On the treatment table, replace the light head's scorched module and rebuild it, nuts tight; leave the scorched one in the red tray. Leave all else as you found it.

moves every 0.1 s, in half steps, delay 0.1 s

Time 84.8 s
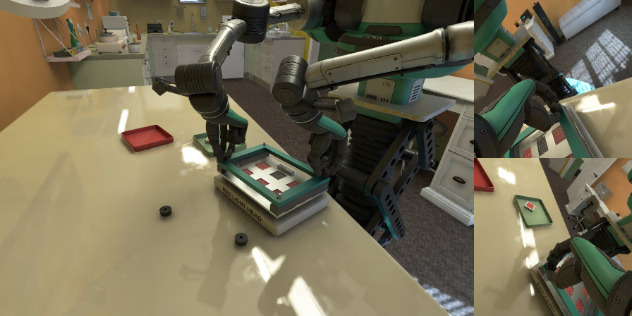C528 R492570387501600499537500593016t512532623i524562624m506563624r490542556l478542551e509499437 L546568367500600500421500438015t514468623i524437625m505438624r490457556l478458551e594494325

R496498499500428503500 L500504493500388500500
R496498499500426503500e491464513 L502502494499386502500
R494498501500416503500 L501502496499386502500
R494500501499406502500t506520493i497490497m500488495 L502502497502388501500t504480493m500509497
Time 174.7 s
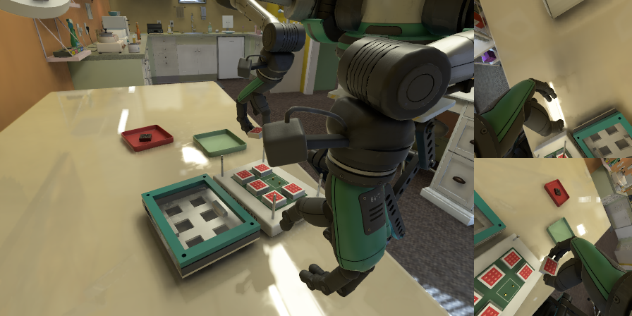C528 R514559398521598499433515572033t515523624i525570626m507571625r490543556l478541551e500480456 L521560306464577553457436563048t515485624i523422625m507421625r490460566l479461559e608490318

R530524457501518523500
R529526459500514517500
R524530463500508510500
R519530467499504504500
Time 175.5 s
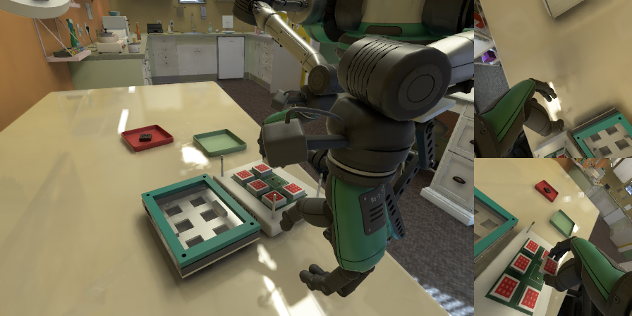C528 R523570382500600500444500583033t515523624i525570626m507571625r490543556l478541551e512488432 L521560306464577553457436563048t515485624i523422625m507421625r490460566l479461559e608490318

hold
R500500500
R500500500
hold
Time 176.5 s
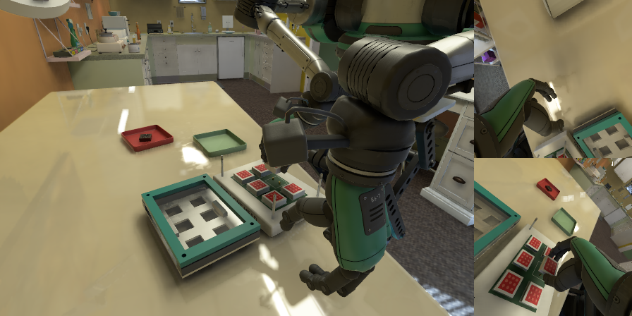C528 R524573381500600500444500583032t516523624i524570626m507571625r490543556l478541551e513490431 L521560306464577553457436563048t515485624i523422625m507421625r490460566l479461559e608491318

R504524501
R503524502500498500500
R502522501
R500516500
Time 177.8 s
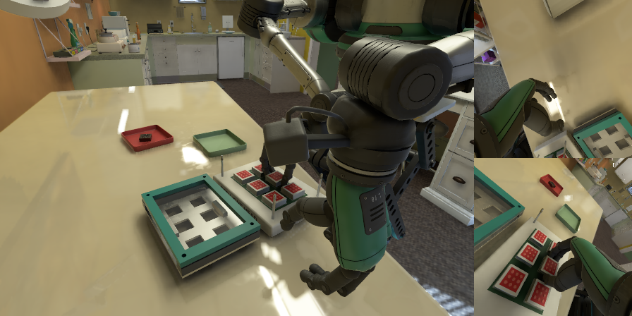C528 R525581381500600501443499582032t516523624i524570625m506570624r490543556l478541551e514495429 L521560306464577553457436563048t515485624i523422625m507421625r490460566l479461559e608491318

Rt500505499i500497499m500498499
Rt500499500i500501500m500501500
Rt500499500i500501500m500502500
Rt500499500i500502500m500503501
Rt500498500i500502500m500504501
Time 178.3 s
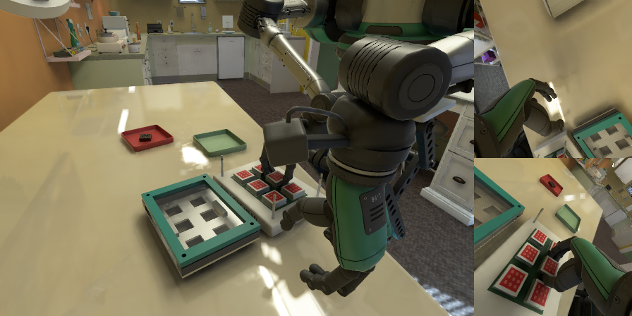C528 R525581381500600501443499582035t516521625i524572626m506570623r490543556l478541551e514495429 L521560306464577553457436563048t515485624i523422625m507421625r490460566l479461559e608491318

Ri500502500
Rt500497500m500505501
hold
R499506502t500496500m500506502
R499502502m500507502
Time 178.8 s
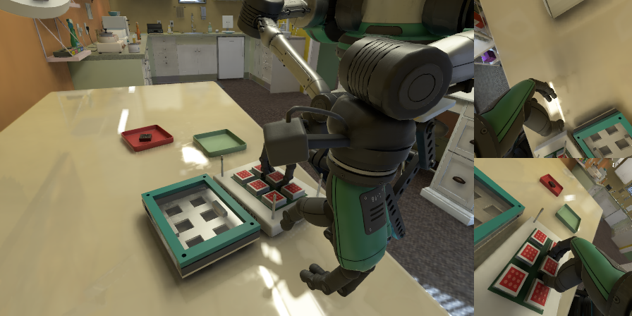C528 R525581381500600501443500582036t516521624i524574626m506570623r490543556l478541551e514495429 L521560306464577553457436563048t515485624i523422625m507421625r490460566l479461559e608491318

R499498502t499495500
R499492502m500508502
R497486500t499495500
R498484499m500505502
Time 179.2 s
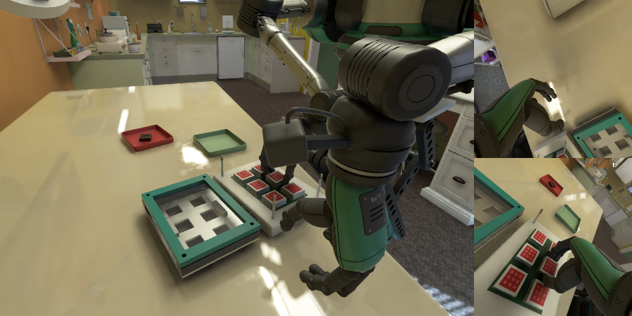C528 R525580381500600500443500582041t516519624i524574626m506575624r490543556l478541551e514494430 L521560306464577553457436563048t515485624i523422625m507421625r490460566l479461559e608491318

R500486500t500499500m500501501
R500490500t500502500i500501500m500497500r500498504l500499502
Rm500496500r500499503l500498505
Rr500498507l500499504
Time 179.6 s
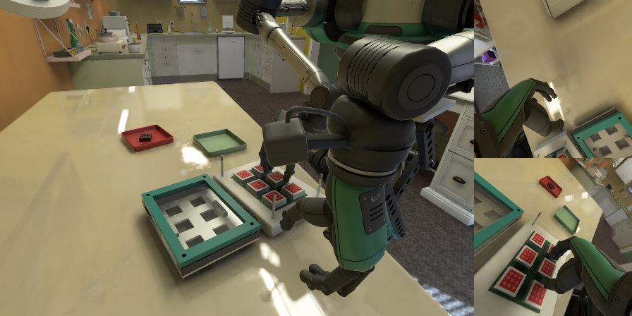C528 R524578381501600500443500582044t515517624i524574626m506577625r490542558l478541552e513493430 L521560306464577553457436563048t515485624i523422625m507421625r490460566l479461559e608490318

Rt500501500r500499504
Ri499500500l501500502
Rt500502500i499496500m500497500r500500504l501499504
Rt499508500i500491500m500491500
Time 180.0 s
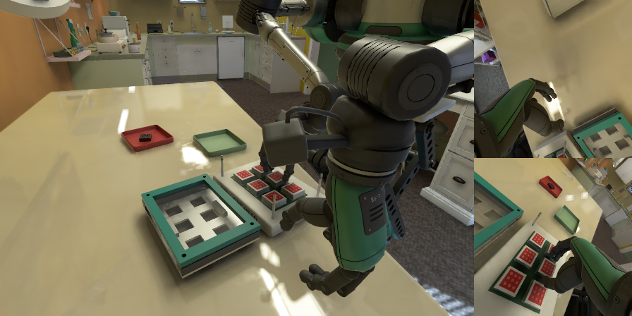C528 R524577381501600500443500582042t516518624i524575626m506574625r490540562l478540556e513493430 L521560306464577553457436563048t515485624i523422625m507421625r490460566l479461559e608490318

Rt499511500i500487500m500488500
Rt500511500i500487500m500487500
Rt500510500i500494499m500497499
Rt501502499m500496498
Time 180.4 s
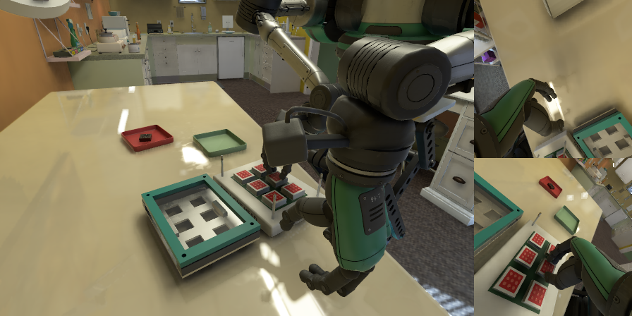C528 R524577382500600500443500582019t515529624i524561626m506565627r490540566l479539559e513493430 L521560306464577553457436563048t515485624i523422625m507421625r490460566l479461559e608490318

Rt502515494i498493496m500489494r500500498l500500498
Rt504530485i497484493m499481491r500500497l500500497
Rt506539477i496479490m499475487l501500497
Rt504528483r500500497l501501497
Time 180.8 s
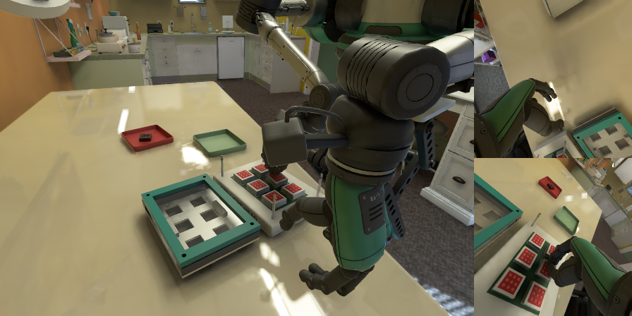C528 R524577382500600501443500582000t516547618i523554622m506561624r490540564l479539557e513493430 L521560306464577553457436563048t515485624i523422625m507421625r490460566l479461559e608490318

Rt503514492i496489495m500484492r500500497
Rt500492506i497503502m502492497l500500498
Rt499483510i500507503m503497499r500500497l500500498
Rt500477512i502509504m502500501l500500498
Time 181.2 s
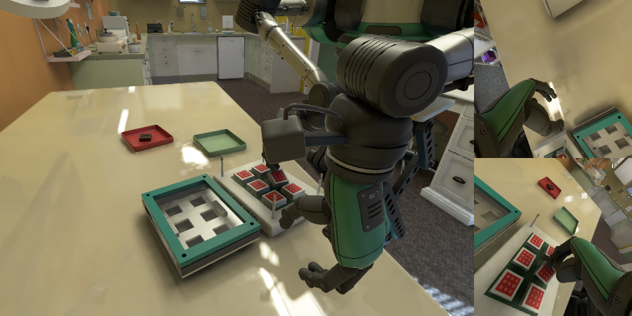C528 R524577383500600501443499582000t514563609i522547620m504555621r491540561l479540555e513492431 L521559307464577553457436564048t515485624i523422625m507421625r490460566l479461559e608490318

Rt499471514i503511504m502503502r499501497l500501498
R503508492t498464514i503515504m501505502r499501497l500501498
Rt498465513
R502510497t500477507r500502500l500501500
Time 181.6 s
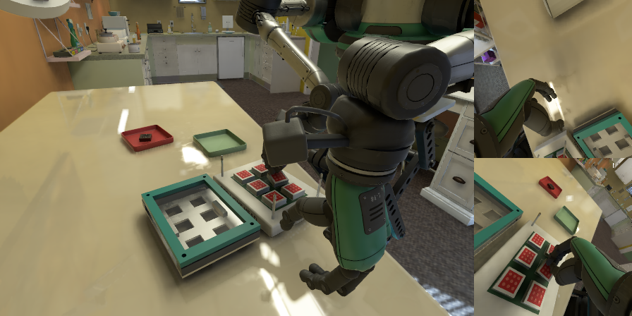C528 R524578382500600500443500582005t513539621i524555622m506564625r490541557l479541552e513493430 L521560306464577553457436563048t515485624i523422625m507421625r490460566l479461559e608491318

R501514498t500497501i501505502m500496499r500501503l500500502
R500518500t501503500i500503502r500500504l500499504
R500522500t501504499r500499504
R501526498r500499503l501499503
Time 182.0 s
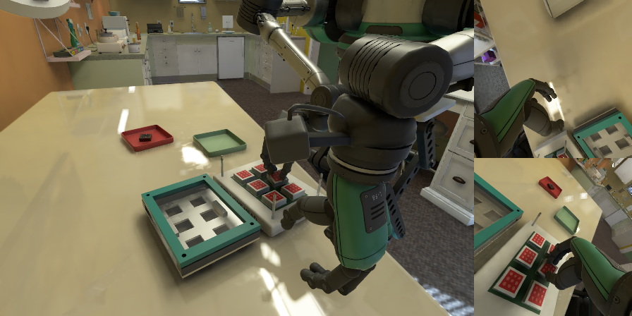C528 R524578382499600500443499582015t514530624i524556621m506564625r490542560l478540554e514493430 L521559307464577553457436563048t515485624i523422625m507421625r490460566l479461559e608490318

R504528498t501503499i500503503m500495499
R504530498
Rt502504500
R501518498t502505499i501506504m500493498
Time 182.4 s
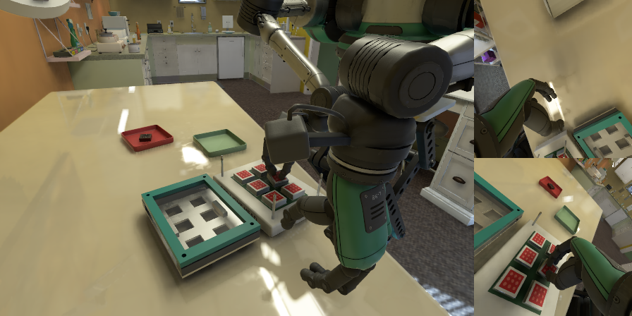C528 R524578381499600500443500582012t513531623i522550620m506565625r490541562l479539556e514493430 L521559307464577553457436564048t515485624i523422625m507421625r490460566l479461559e608491318

R501508498t502506499
R501494498t502507498i501506503
R503480500500500500500t501506498i501504503m500491497
R501474498t501506499i500501502m500490497l500500499
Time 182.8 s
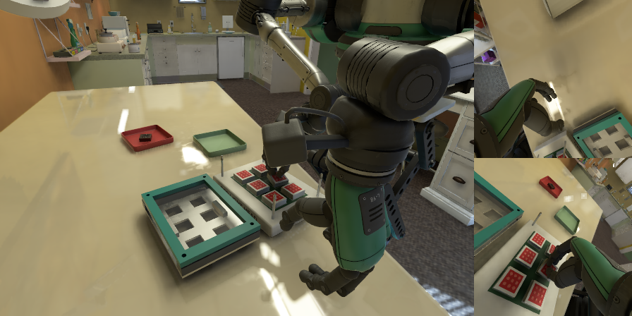C528 R524577381500600500443500582006t515537622i523553623m506564625r490541562l479539556e513493430 L521560306464577553457436563048t515485624i523422625m507421625r490460566l479461559e608491318

R503476500t500501500i500500501m500493498
Rt500501500i500498500m500496499
R500496500t500503500m500497500
Rt499494503i501504501m500504502r500499504l500500504
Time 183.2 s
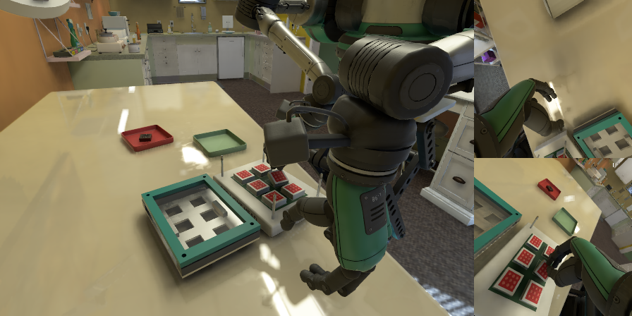C528 R525573381500600500443500582000t516540621i523553624m506555623r490541562l479539556e513490431 L521559306464577553457436563048t515485624i523422625m507421625r490460566l479461559e608490318

Rt501509498i499497499m500497499r500500502l500500502
Rt499495502i501505501m500504502r500500502l501499502
R502500501r500500501l501500501
R507500505
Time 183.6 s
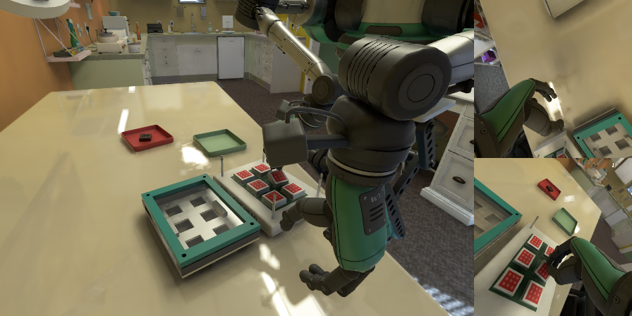C528 R525573381500600500443500582000t515541623i523555624m506556624r490540565l479539558e513490431 L521560306464577553457436563048t515485624i523422625m507421625r490460566l479461559e608490318

R515500510r500500501l500500501
R527502517
R534504521
R532508520
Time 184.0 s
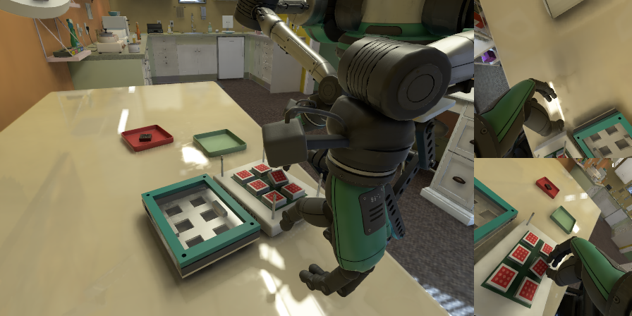C528 R529574384500600500443500582008t515536624i524559625m506558625r490540566l479539559e513491431 L521560306464577553457436563048t515485624i523422625m507421625r490460566l479461559e608490318

R525512517
R515520510
R505524503
R498520499
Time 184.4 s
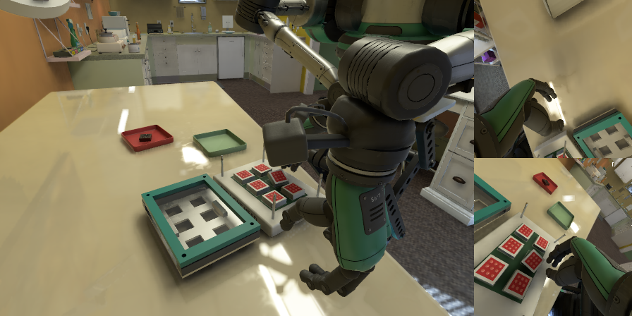C528 R533577387500600500443500582008t515536624i524559625m506558625r490540566l479539559e513492431 L521560306464577553457436563048t515485624i523422625m507421625r490460566l479461559e608490318

R495512497
R495506497
R495502497
R495500497
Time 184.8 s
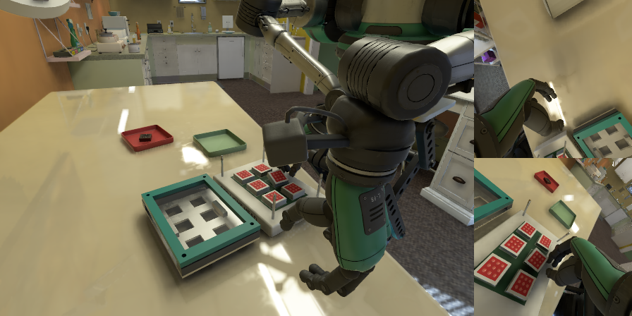C528 R532580386500600500443500582008t515536624i524559625m506558625r490540566l479539559e513494430 L521560306464577553457436563048t515485624i523422625m507421625r490460566l479461559e608490318

R496500495
R496500495i499499500
hold
hold
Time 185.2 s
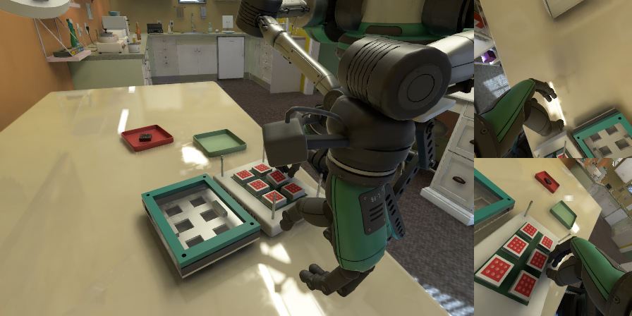C528 R531580385500600500443500582008t515536624i524559625m506558625r490540566l479539559e514494430 L521560306464577553457436563048t515485624i523422625m507421625r490460566l479461559e608490318

hold
hold
hold
Ri501499500
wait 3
R502498501
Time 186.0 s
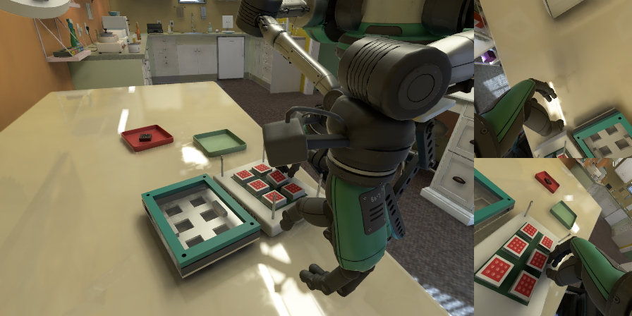C528 R531580385500600500443500582007t515536624i524558625m506558625r490540566l479539559e514494430 L521560306464577553457436563048t515485624i523422625m507421625r490460566l479461559e608490318

R503498502
R505490503
R502482504i500501500
R494476498
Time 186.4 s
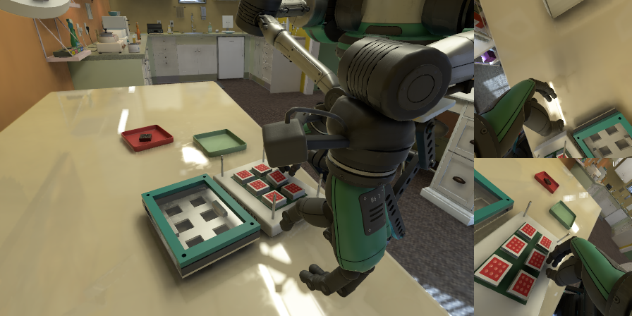C528 R532578386500600500443500582007t515536624i524557625m506558625r490540566l479539559e513493430 L521560306464577553457436563048t515485624i523422625m507421625r490460566l479461559e608491318

R482476490
R473486483
R466496479
R471500482
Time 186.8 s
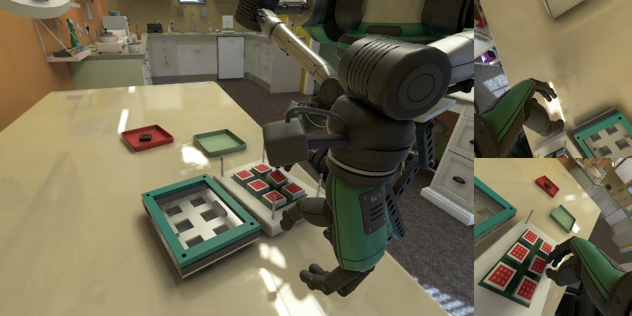C528 R528574383500600500443500582008t515536624i524558625m506558625r490540566l479539559e513491431 L521560306464577553457436563048t515485624i523422625m507421625r490460566l479461559e608490318

R481500489
hold
hold
hold
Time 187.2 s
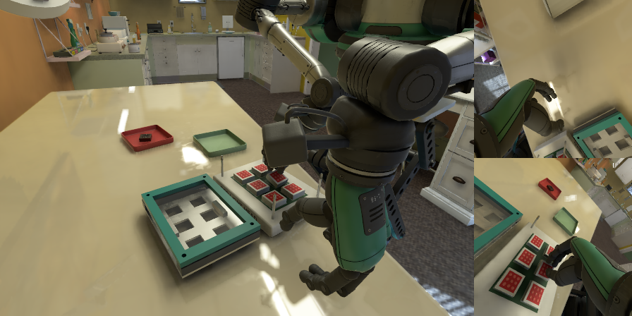C528 R524575381500600500443500582008t515536624i524558625m506558625r490540566l479539559e513491431 L521560306464577553457436563048t515485624i523422625m507421625r490460566l479461559e608491318

hold
hold
R498502499
R500506497
R501508498
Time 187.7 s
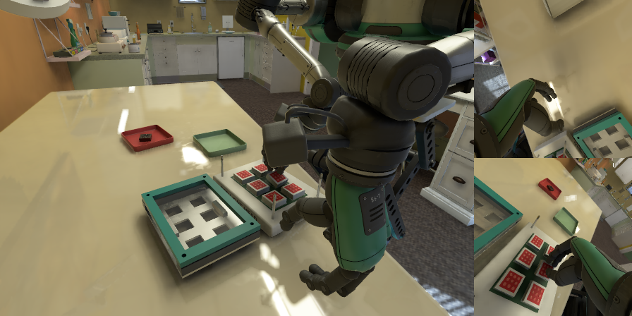C528 R524575381500600500443500582008t515536624i524558625m506558625r490540566l479539559e513491431 L521560306464577553457436563048t515485624i523422625m507421625r490460566l479461559e608491318

R501510498
R500508503
hold
R499502504
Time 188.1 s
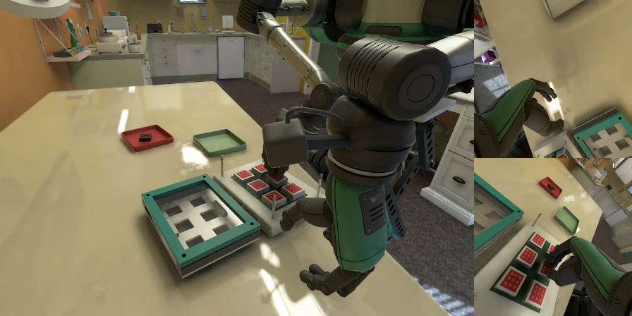C528 R524577381500600500443500582008t515536624i524558625m506558625r490540566l479539559e514493430 L521560306464577553457436563048t515485624i523422625m507421625r490460566l479461559e608491318

R499504504
R499504504
R498504503
R499504502
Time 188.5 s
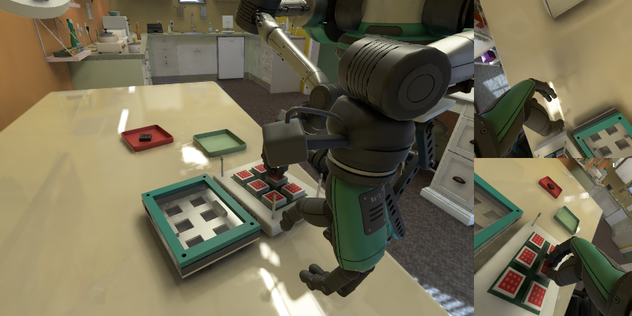C528 R524578382500600500443500582008t515536624i524558625m506558625r490540566l479539559e513493431 L521560306464577553457436563048t515485624i523422625m507421625r490460566l479461559e608491318

R499504502
hold
hold
Rt501499501
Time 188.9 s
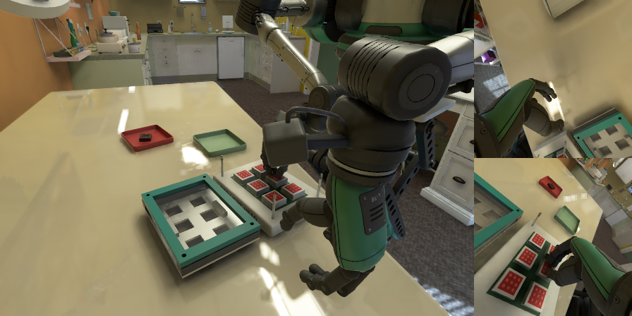C528 R524578382500600500443500582007t515536624i524558625m506558625r490540566l479539559e513493431 L521560306464577553457436563048t515485624i523422625m507421625r490460566l479461559e608491318

hold
hold
hold
R501500498t500503500i500498500m500497500
R501498498t500505500i500495500m500495500
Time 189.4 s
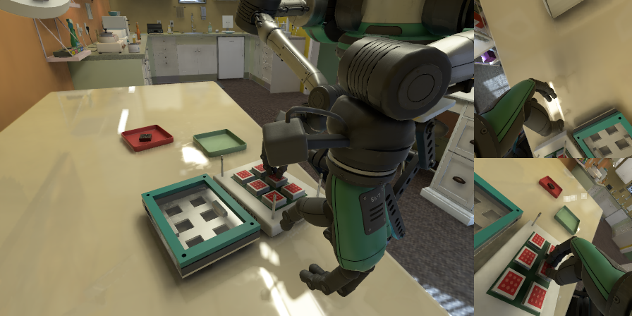C528 R524578382500600500443500582008t515536625i524558625m506558625r490540566l479539559e513493431 L521560306464577553457436563048t515485624i523422625m507421625r490460566l479461559e608491318

R501498498t500506500
R502498497t500505500i500495500m500495500
R502500497t500507498i499497499m500497499
R501502498t503526488i497488495m499488494r500500498l500501498
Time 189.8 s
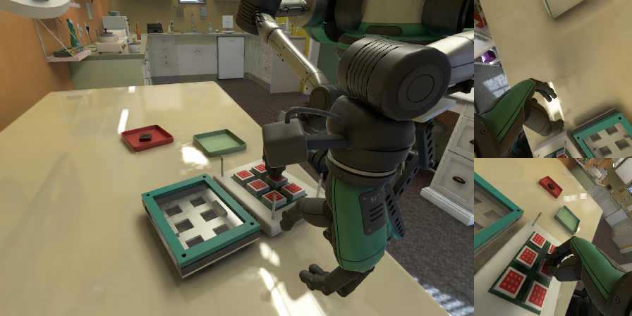C528 R524578381500600500443500582000t515542625i524553625m506552626r490540566l479539559e513493430 L521560306464577553457436563048t515485624i523422625m507421625r490460566l479461559e608491318

R500506500t507544470i494478488m498479485r500500497l501500497
R500508500t506538476i495481490m498481488r500500497l501501497
R500508500t504528484i496485493m499487492r500500497l501501497
R500512500t502517491i497490496m499492496r500500497l501500498
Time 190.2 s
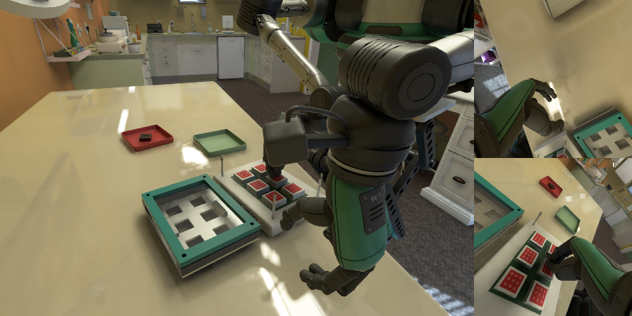C528 R524579381500600500443500582000t515550622i524551625m506549623r490540563l479540556e514493430 L521559306464577553457436563048t515485624i523422625m507421625r490460566l479461559e608490318

R502514501t501510495i500494498m499496498r500500497l500500498
R503516502t500501498i502498499m499500500r500500497l500500498
R500516500t499495500i502501501m500503502l500500498
Ri501502501r500501497l500501498
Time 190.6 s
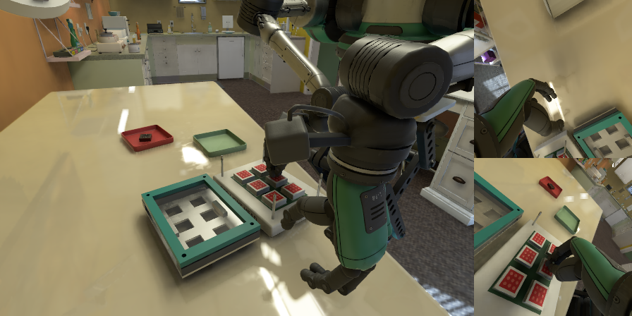C528 R524579381499600500443499582000t515547622i524551624m505550624r490540560l479540554e514494430 L521559307464577553457436563048t515485624i523422625m507421625r490460566l479461559e608491318

Rr500501499l500501499
Ri501503501r499502500l500501501
Rt499499500r499501502l500500502
hold
Rm500503501r500500501
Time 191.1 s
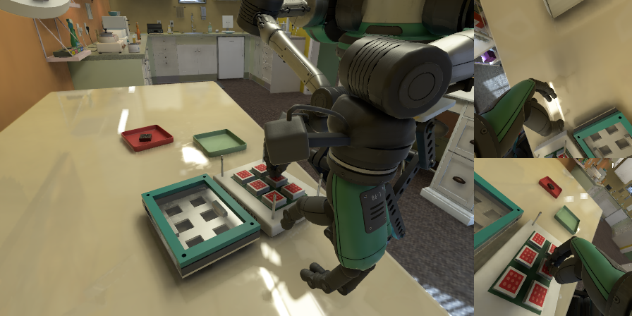C528 R524579382499600500443499582000t514545622i524550624m504550624r490542560l478541554e514494430 L521559307464577553457436563048t515485624i523422625m507421625r490460566l479461559e608491318

Rr500500501
R500518497
R500516497
R500514497
R500508497
R498500499
R498496499m500501501
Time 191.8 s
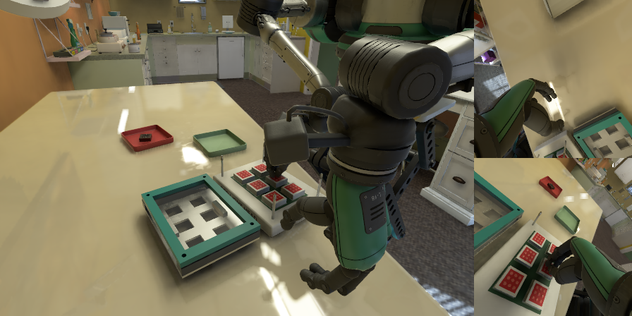C528 R524578381500600500443500582000t514544622i524551625m504552625r490542560l478541554e514494430 L521560306464577553457436563048t515485624i523422625m507421625r490460566l479461559e608491318

R498494499
Rt500510496i499496498m500495497l501499501
Rt504532482i495483492m499484490
Rt508546462i493474484m498475481r500500499l500500499
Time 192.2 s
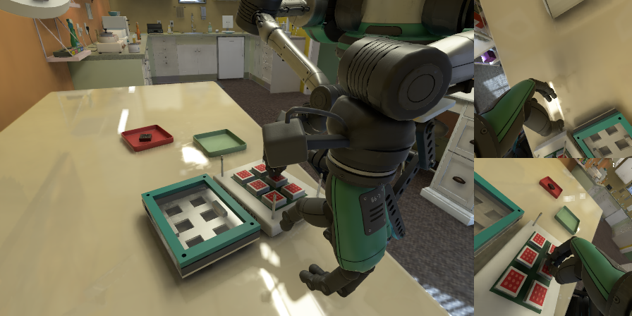C528 R524578381500600500443500582000t514547621i524552625m504552625r490542560l479540555e514493430 L521560306464577553457436563048t515485624i523422625m507421625r490460566l479461559e608490318

Rt507540468i496477486m496478484r500501497l500501498
Rt506536472i500478488m493480487r500500498l500500498 L500500500
Rt504521484i500490494m495490493r500500501l501499500
Rt500491499i503511502m496510501r500498503l500500503
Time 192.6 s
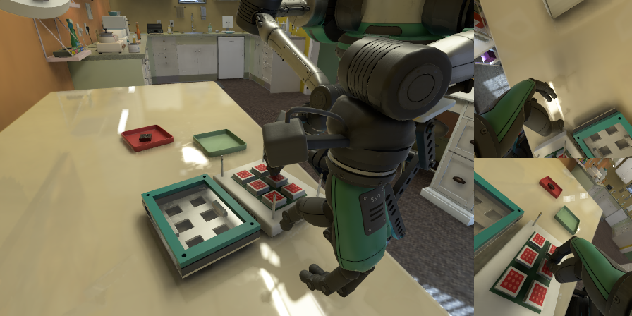C528 R524578381500600500443500582000t515549620i522551624m508552625r490542559l478540553e514493430 L521560306464577553457436563048t515485624i523422625m507421625r490460566l479461559e608490318

Rt499467502i505526503m498525503r500497504l500500504
Rt499460506i503528504m501529505r500499506l500499503
Rt499471504i501518501m501518502l500500502
Rt500489501i499505500m502505500l500500502
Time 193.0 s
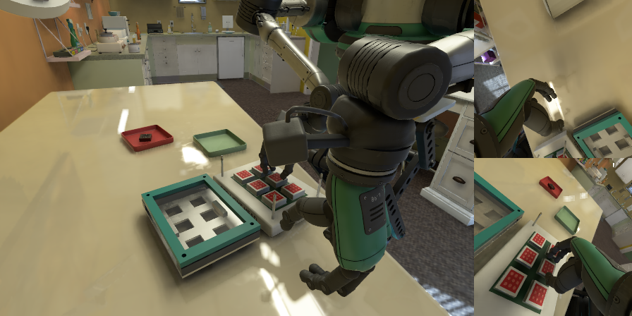C528 R524578381500600500443500582039t513521622i527575627m503575627r490539564l478539557e514493430 L521560306464577553457436563048t515485624i523422625m507421625r490460566l479461559e608490318

Rt501498501i498500499
Rt501501501m502499499
R502502501t501502501i499499499m501499499
R502506501m501499499
R500512500i499499500l501499501
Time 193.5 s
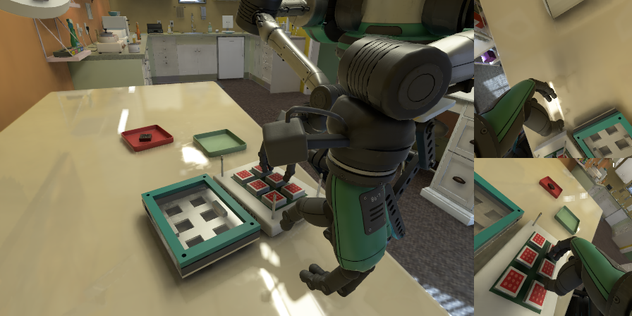C528 R524578381500600500443500582045t514517623i525577626m505577626r490540566l478540559e514493430 L521560306464577553457436563048t515485624i523422625m507421625r490460566l479461559e608490318

R500516500t500501501m500499500
R500514500m500499500
R499510502t500500501
R499508502t501499501i500499499m501501500
